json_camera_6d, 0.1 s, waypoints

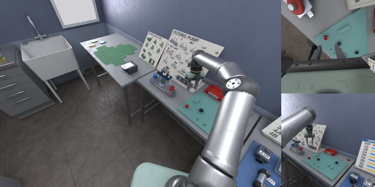R 367 -39 812, 5 84 53, 98 -14 12, 44. Base. Camera 729, 0 -67 -74
{"arm": {"position": [0.367, -0.039, 0.812], "rotation": [-0.175, -0.517, 0.838, 0.983, -0.137, 0.121], "gripper": 0.044}, "base": [0.000, 0.000, 0.000]}

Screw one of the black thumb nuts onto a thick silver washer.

{"arm": {"position": [0.431, 0.051, 0.812], "rotation": [-0.240, -0.263, 0.935, 0.959, -0.211, 0.187], "gripper": 0.044}, "base": [0.000, 0.000, 0.000]}
